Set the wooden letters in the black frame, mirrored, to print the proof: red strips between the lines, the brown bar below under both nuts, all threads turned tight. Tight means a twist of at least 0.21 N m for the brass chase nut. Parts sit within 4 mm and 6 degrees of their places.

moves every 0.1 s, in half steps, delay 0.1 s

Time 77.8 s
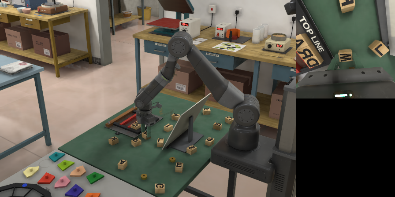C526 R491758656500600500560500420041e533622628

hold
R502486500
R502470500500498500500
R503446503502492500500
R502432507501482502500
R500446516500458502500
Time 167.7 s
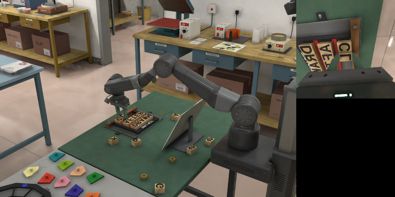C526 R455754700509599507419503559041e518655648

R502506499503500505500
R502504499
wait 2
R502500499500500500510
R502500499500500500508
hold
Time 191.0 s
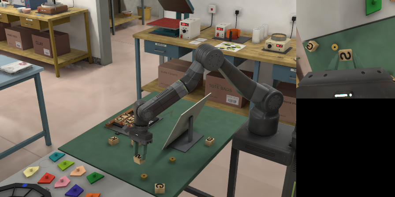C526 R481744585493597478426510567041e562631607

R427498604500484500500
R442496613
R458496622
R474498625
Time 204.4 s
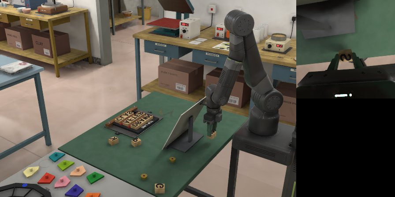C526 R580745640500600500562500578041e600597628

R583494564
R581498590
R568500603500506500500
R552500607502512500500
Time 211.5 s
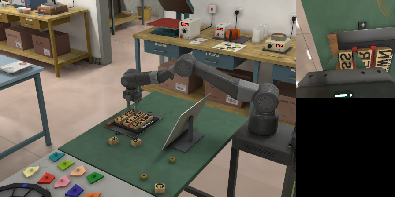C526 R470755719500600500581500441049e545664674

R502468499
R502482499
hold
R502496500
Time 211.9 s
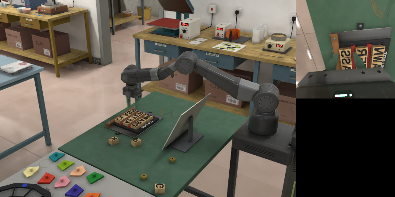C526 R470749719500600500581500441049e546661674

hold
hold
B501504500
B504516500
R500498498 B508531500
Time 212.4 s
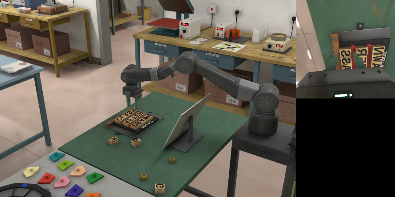C526 R470749719500600500581500441049e546661674

B511544500
B513550500
B512549499
B510542499
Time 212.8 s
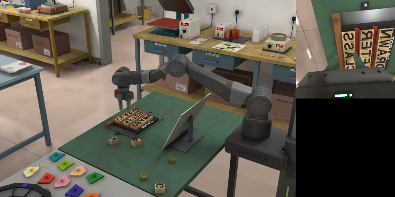C526 R456749708500600500581500441049e532661663

B507529500
B503513501
hold
hold
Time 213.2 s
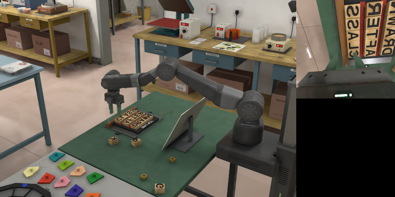C526 R445749698500600500581500441049e522661654

hold
hold
hold
hold
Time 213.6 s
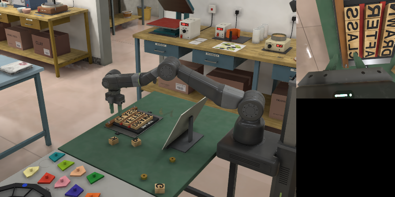C526 R446749699500600500581500441049e522661654

hold
R506492491500498500500
R510488478500494500493
R519490449500486500500
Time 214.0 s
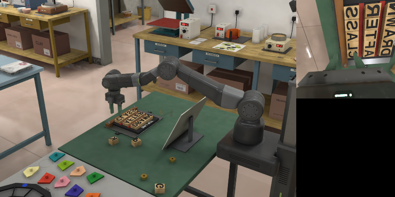C526 R446748698500600500581500442049e522660653

R530496421500478500500
R538496394500470500500
R542496378500466500500
R543498375500466500500
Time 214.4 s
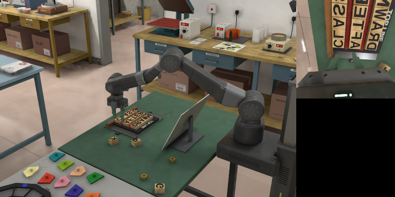C526 R453747679500600500591500458042e526646645

R545498375500466500500
R545498375498466500500
R543498375498466500500
R543498375500464500500
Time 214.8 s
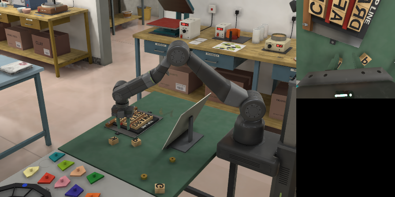C526 R462747651500600500598500483042e531633630

R545498373500464500500
R545498375498466500500
R543498375498466500500
R543498375500466500500
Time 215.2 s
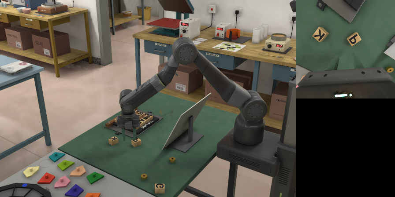C526 R471747624500600500600500509042e537625614

R545498375500466500500
R545498375498464500500
R543498375498464500500
R542498377500466500500
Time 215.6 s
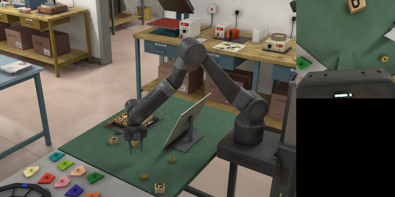C526 R480747596500600500593500536042e543621599

R543498381500468500500
R537502400498472500500
R527506422498478500500
R515514454498488500500
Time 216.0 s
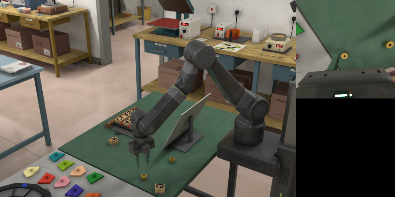C526 R488748572500600500583500556042e549620586

R509520482500494500500
R503516497
R502510500
hold
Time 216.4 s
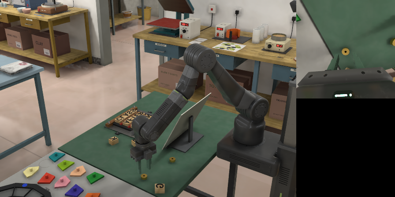C526 R489751568500600501581500559042e549622581

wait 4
R501498502
hold
hold
R501500502
hold
hold
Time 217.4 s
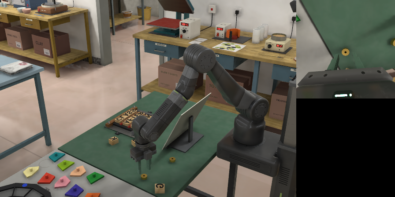C526 R489752568500600500581500559042e548623581

R500504500
R500512500
R502524500
R502532500
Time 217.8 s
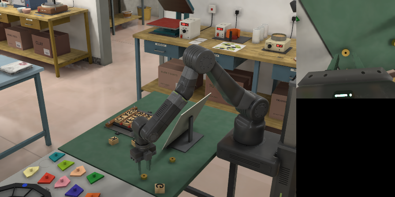C526 R489753568500600500581500559042e548624581

R501534502
R501530502
R502520500
R502510500
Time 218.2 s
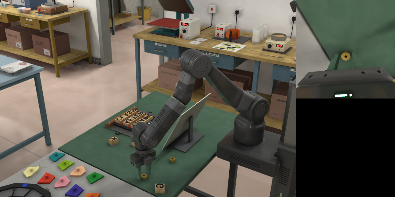C526 R489760568500600500581500559042e544628579

hold
hold
hold
R502498500498500500476
hold
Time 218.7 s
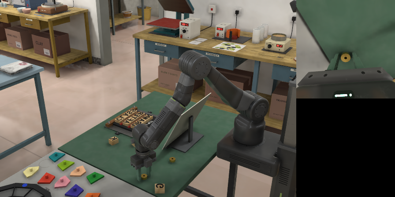C526 R489762568500600500581500559042e544629579

hold
hold
hold
hold
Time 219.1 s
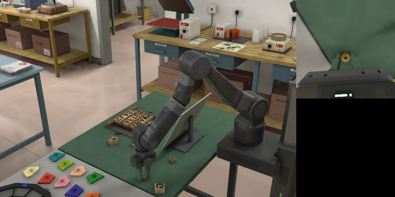C526 R489762568500600500581500559029e544629579

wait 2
R502486500
R501470502
R501446506500496500500
R497432514500490500500
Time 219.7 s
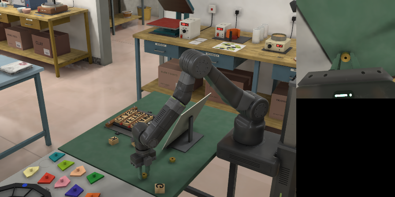C526 R489759568500600499581500559029e545627580

R485446537500468500500
R474472566500444500500
R461490591500422500500
R453496610502408500500
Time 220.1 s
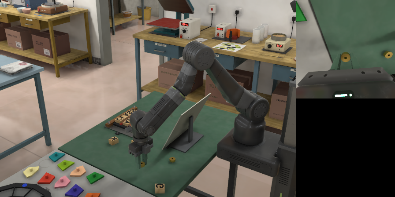C526 R486748576500600499564500577029e547621587

R451500618502400500500
R449500617500398500500
R448498619500398500500
R450498620501398502500
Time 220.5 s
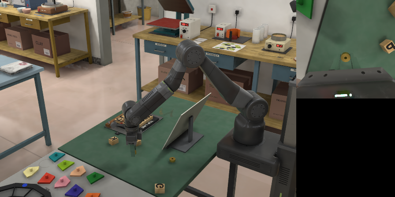C526 R474748601501600499498501600029e540624600

R451498618501396502500
R451496616500396500500
R451498618500398500500
R451498618501398502500
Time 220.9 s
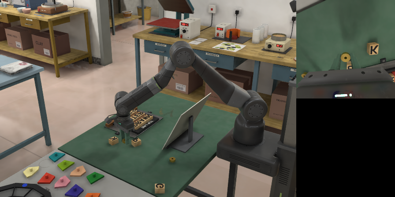C526 R463748626501600499429501570029e533630614

R451498618501396502500
R451498618500396500500
R451498618500398500500
R451498618500398502500
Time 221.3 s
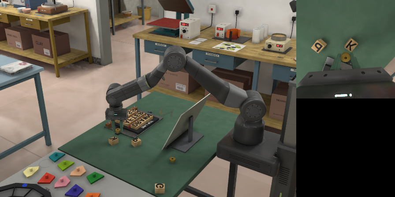C526 R452748652501600500400501501029e526640628

R451498616500398502500
R453498610501402502500
R461500591501418502500
R473502568500440502500
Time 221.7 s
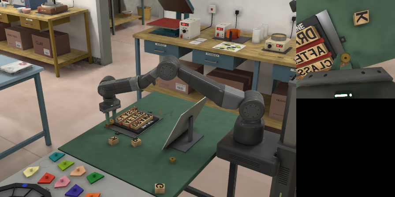C526 R441748677501600500426500432029e520657642

R486506540500464502500
R496508516
R499506504502496500500
hold
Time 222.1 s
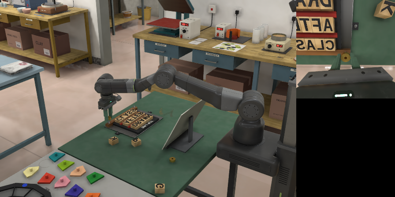C526 R436750687500600500450500414029e518669647

R502500499
hold
hold
hold
